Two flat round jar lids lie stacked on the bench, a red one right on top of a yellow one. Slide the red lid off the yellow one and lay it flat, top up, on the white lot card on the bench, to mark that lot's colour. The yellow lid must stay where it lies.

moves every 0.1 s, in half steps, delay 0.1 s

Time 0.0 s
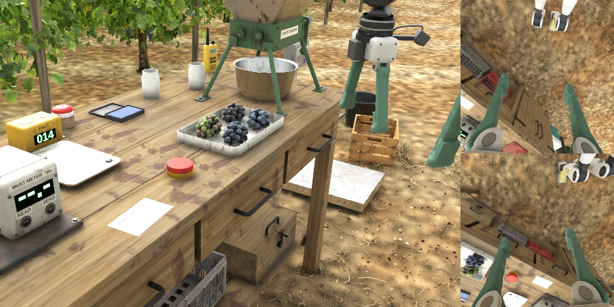C525 R570585477500600500524500403124e629494519 L574566369500600500524500403124e607487304

hold
R488502504e499492494
R471506510499500503500e495482485
R451510518498500505500e486484485
R433514522499500507500
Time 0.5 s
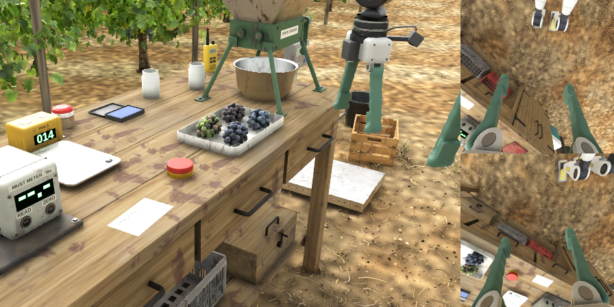C525 R566586478499600499524500403124e629492518 L575566369500600500524500403124e607487304

R418518527499500507500
R402520533498500510500
R395520536497500513500
R394520534497500513500e444528503
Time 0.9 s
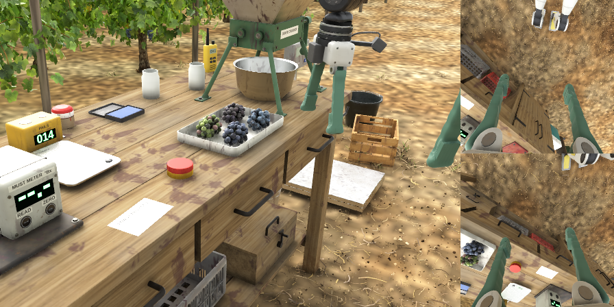C525 R548589484494600498524499403124e620492516 L574566369500600500524500403124e607487304

R396520533499500512500
R394522534499500512491
R394522534497500513500
R394520534498500514483
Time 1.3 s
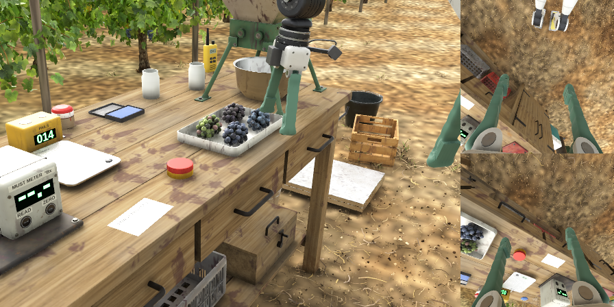C525 R525594491487599496525499403124e607497515 L574566369500600500524500403124e607487304

R394520534498500514500
R393520532497500513485
R394524534499502512500
R394528534499500512489
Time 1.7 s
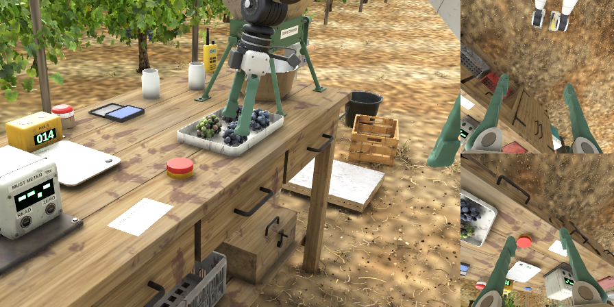C525 R503599499480598494525499403096e594501511 L575566369500600500524500403124e607487304

R398536533497500513500
R403546530497500513500
R418554527
R435560521
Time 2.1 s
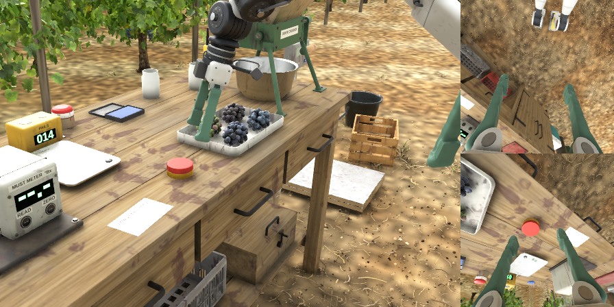C525 R482607506473596493525499403088e579510505 L574566369500600500524500403124e607487304

R457558512500502504500
R476550505
R490534503
R498516501
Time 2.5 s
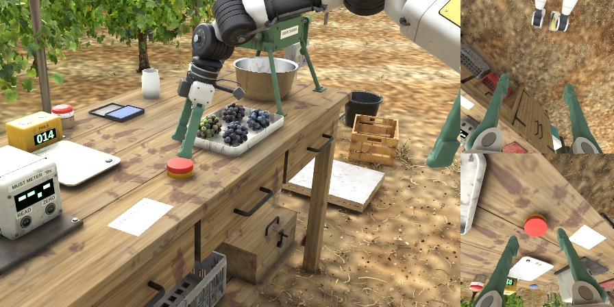C525 R474619508472596493524500403088e570520501 L574566369500600500524500403124e607487304

R500506500
hold
hold
hold
R499514498
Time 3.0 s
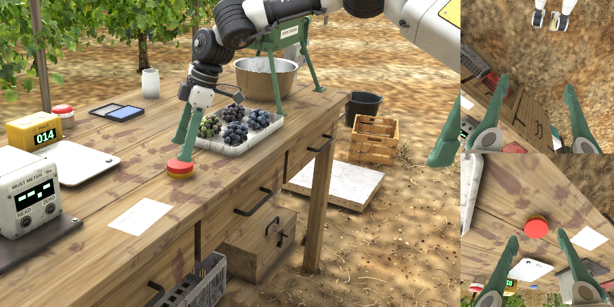C525 R474620509471596493524500403088e570521501 L574566369500600500524500403124e607487304

R497528499
R496538502
R497538504
R499528503
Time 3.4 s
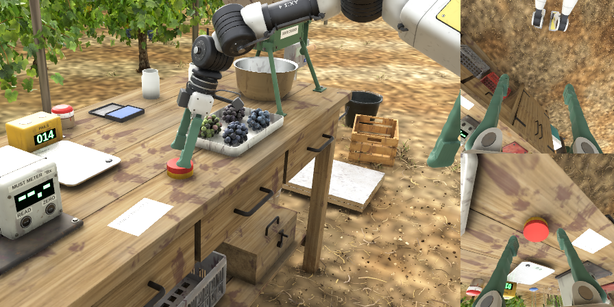C525 R474625508472596493524500403088e568524501 L574566369500600500524500403124e607487304

R500514500500500500471
R499504498
R499504498
hold
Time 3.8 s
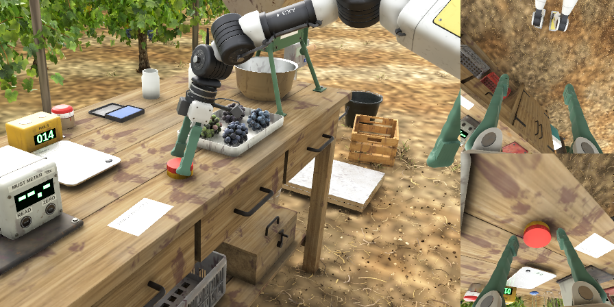C525 R474629509472596493524500403084e568527501 L575566369500600500524500403124e607487304

hold
hold
hold
R500500500500500500496
hold
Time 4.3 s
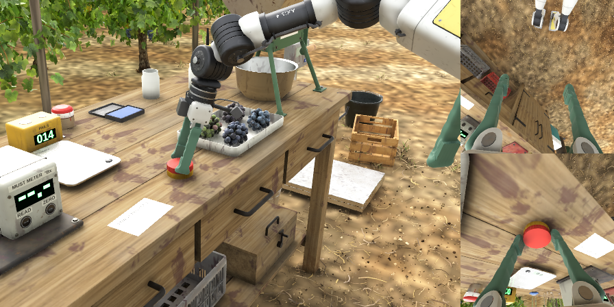C525 R473629509472596493524500403062e567527501 L574566369500600500524500403124e607487304

hold
R501496497
R497494490
R492494475
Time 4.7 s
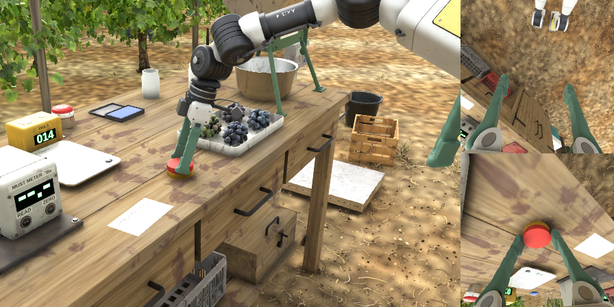C525 R473629508472596493524500403062e567527501 L574566369500600500524500403124e607487304

R488498457
R481500438
R475500421
R471500405
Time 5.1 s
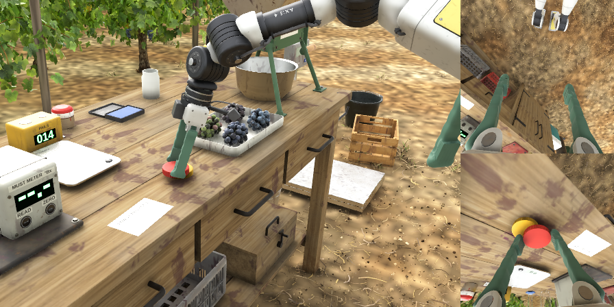C525 R471629500472596493524500403062e565526498 L574566369500600500524500403124e607487304

R469500397
R468500393
R468500395
R472500402
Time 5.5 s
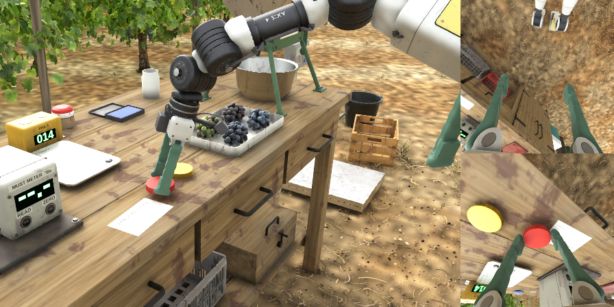C525 R464629479472596493524500403062e558526486 L574566369500600500524500403124e607487304

R475502418499498503500
R482514442
R490526467
R494522487
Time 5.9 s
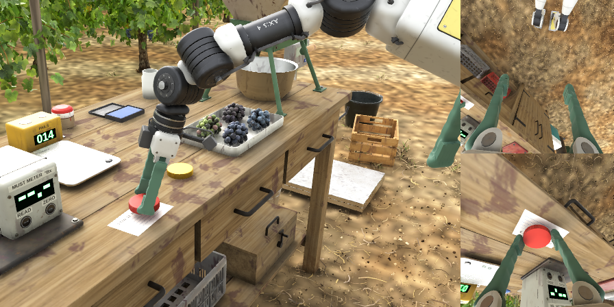C525 R459630461471596493524500403062e553528476 L574566369500600500524500403124e607487304

R498512496
hold
R502502499
hold
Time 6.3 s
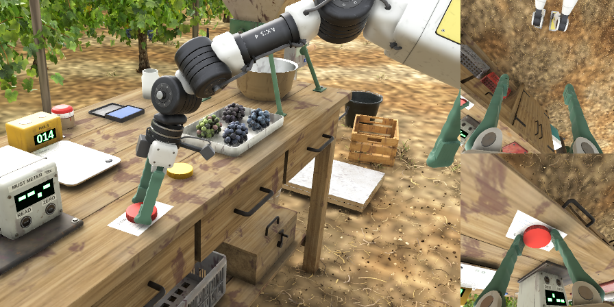C525 R459633459471595493525500403062e552530475 L574566369500600500524500403124e607487304

hold
R500502500499500498514
hold
hold
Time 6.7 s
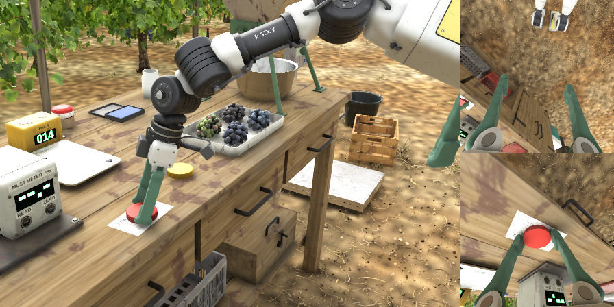C525 R459633459472596492525499403067e552530474 L574566369500600500524500403124e607487304

hold
R500490500501500502512
R500474500
R503452501500500500540
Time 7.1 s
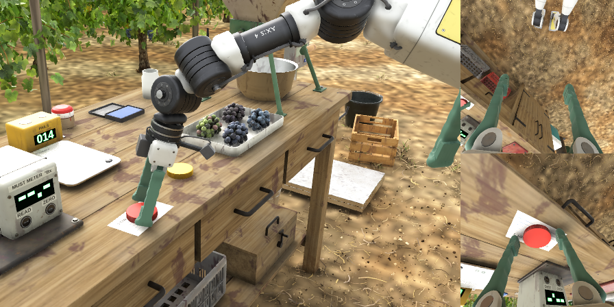C525 R459632459471595493525500403088e553529474 L574566369500600500524500403124e607487304

R509432500
R520420499e522456518
R530414498e527456527
R535422498
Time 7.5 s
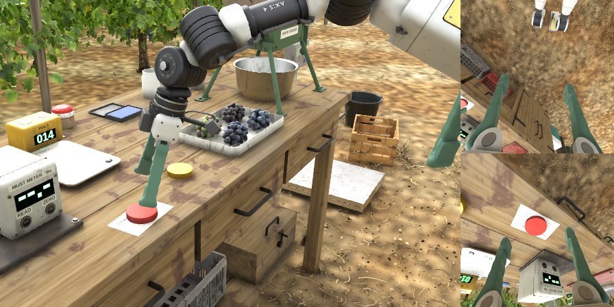C525 R462617459471595492525500403123e556522477 L574567369500600500524500403124e607487304

R532438497
R523462497
hold
R500498500
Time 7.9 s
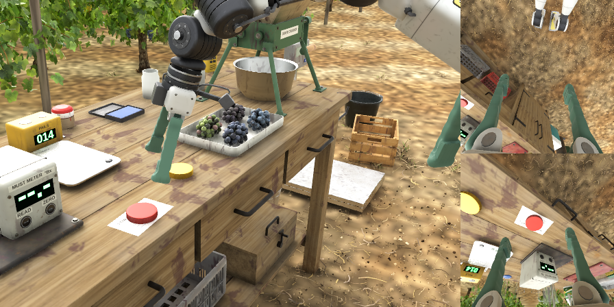C525 R467605459471595492525500403123e562513482 L575566369500600500524500403124e607487304

hold
R500500500
hold
hold
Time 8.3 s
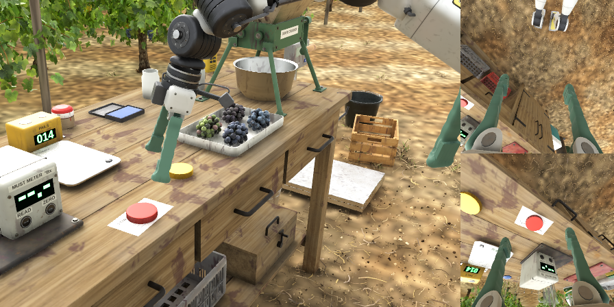C525 R467606459471595492525500403123e562513482 L574566369500600500524500403124e607487304

hold
hold
hold
hold
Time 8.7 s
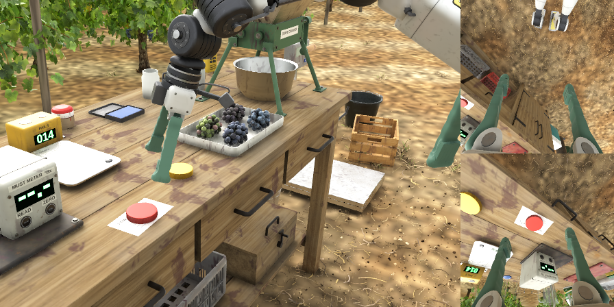C525 R467606459471595492525500403123e562513482 L574566369500600500524500403124e607487304

hold
hold
hold
hold
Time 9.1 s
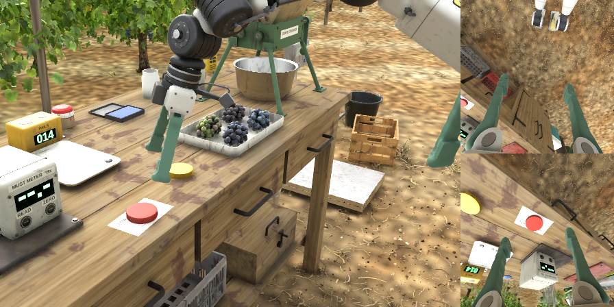C525 R467605459471595492525500403123e562513482 L574566369500600500524500403124e607487304

done
